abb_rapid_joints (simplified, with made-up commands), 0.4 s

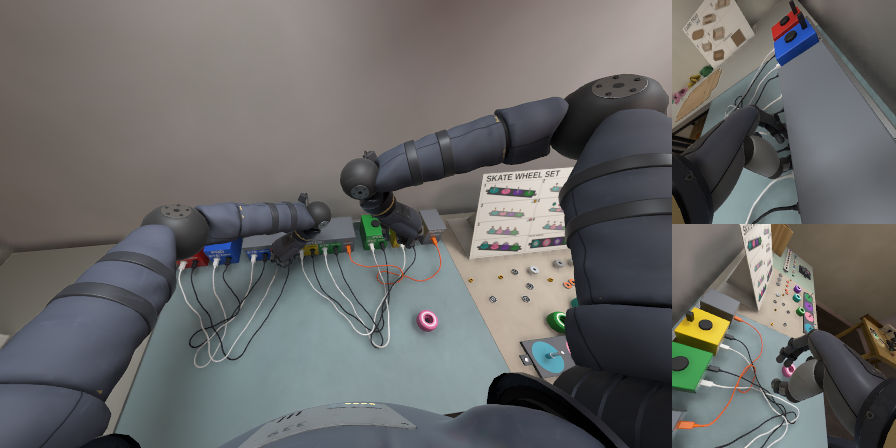R joints 107 28 -119 111 -85 103 2, 440 -199 232, 5 -2 -100, -23 -97 0, 25, tips 15 27 125, 24 67 125, 6 67 125, -10 41 66, -22 40 59. L joints 76 4 -112 64 -104 98 -12, 531 97 48, 4 1 -100, 20 -98 0, 26, tips 15 -26 124, 24 -67 125, 7 -67 125, -10 -40 66, -22 -40 60. Torso joints 773. Base. Head -7 50. Camera 127 -9 680, 64 -8 -77, -12 -99 0
T_ROB_R: MoveAbsJ [107.0,27.9,-119.1,111.3,-84.6,102.7,2.3], v10, fine, tool0;
T_ROB_R: g_MoveTo 25.3;
T_ROB_R: Set_thumb [14.9,26.5,124.5];
T_ROB_R: Set_index [23.8,66.5,125.3];
T_ROB_R: Set_middle [6.5,67.1,124.9];
T_ROB_R: Set_ring [-9.8,40.6,65.9];
T_ROB_R: Set_little [-21.8,39.5,59.3];
T_ROB_L: MoveAbsJ [75.7,3.7,-112.5,63.6,-103.9,98.4,-12.1], v10, fine, tool0;
T_ROB_L: g_MoveTo 25.6;
T_ROB_L: Set_thumb [15.1,-26.5,124.3];
T_ROB_L: Set_index [23.5,-67.1,125.2];
T_ROB_L: Set_middle [6.6,-67.1,125.2];
T_ROB_L: Set_ring [-9.6,-40.4,66.3];
T_ROB_L: Set_little [-21.6,-39.5,59.5];
Set_torso [773.4];
Set_base [0.0,0.0,0.0];
Set_head [-6.9,49.9];

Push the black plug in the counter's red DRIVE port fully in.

T_ROB_R: g_MoveTo 25.4;
T_ROB_R: Set_thumb [14.8,26.7,124.5];
T_ROB_R: Set_index [23.8,67.3,125.1];
T_ROB_R: Set_ring [-9.9,40.6,65.5];
T_ROB_R: Set_little [-21.6,39.5,59.3];
T_ROB_L: MoveAbsJ [75.3,3.2,-112.6,62.0,-104.3,97.7,-13.0], v20, fine, tool0;
T_ROB_L: g_MoveTo 26.2;
T_ROB_L: Set_thumb [15.0,-26.7,124.9];
T_ROB_L: Set_index [23.5,-67.2,125.2];
T_ROB_L: Set_middle [6.6,-67.5,125.7];
T_ROB_L: Set_little [-21.4,-39.3,58.8];
Set_base [-0.1,0.0,0.0];
